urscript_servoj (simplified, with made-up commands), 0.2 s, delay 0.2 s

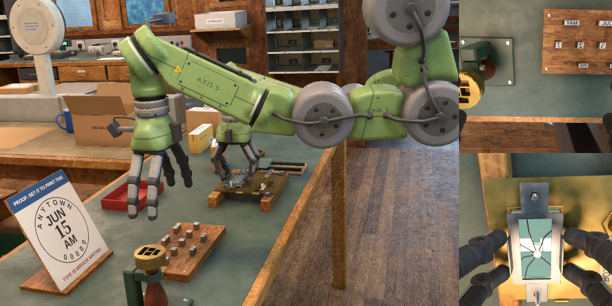R joints -3 -10 59 60 126 140 -52, 506 -177 55, 0 0 -100, -100 -1 0, 49, tips 18 -32 147, 18 33 147, -18 33 147, -18 -32 147. L joints 12 -16 94 41 75 -165 153, 483 285 185, 0 0 -100, 0 -100 0, 126, tips 18 74 147, 18 -74 147, -18 -74 147, -18 74 147. Torso joints 801. Base. Camera 54 1066 535, 34 -89 -30, -94 -33 -7
right: servoj([-0.0507, -0.1706, 1.0382, 1.0406, 2.1939, 2.4463, -0.9006])
right: rq_move(156)
right: set_thumb([0.018, -0.032, 0.147])
right: set_index([0.018, 0.033, 0.147])
right: set_middle([-0.018, 0.033, 0.147])
right: set_ring([-0.018, -0.032, 0.147])
left: servoj([0.2131, -0.2865, 1.6373, 0.7143, 1.3096, -2.8768, 2.6673])
left: rq_move(0)
left: set_thumb([0.018, 0.074, 0.147])
left: set_index([0.018, -0.074, 0.147])
left: set_middle([-0.018, -0.074, 0.147])
left: set_ring([-0.018, 0.074, 0.147])
set_torso([0.801])
set_base([0.000, 0.000, 0.0000])

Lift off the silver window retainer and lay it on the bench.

right: servoj([-0.0507, -0.1763, 1.0716, 1.0276, 2.1687, 2.4801, -0.9254])
right: rq_move(196)
right: set_thumb([0.018, -0.009, 0.139])
right: set_index([0.018, 0.001, 0.135])
right: set_middle([-0.018, -0.001, 0.134])
right: set_ring([-0.018, 0.000, 0.135])
left: servoj([0.2134, -0.2874, 1.6379, 0.7146, 1.3098, -2.8770, 2.6672])
set_base([0.000, 0.000, 0.0001])
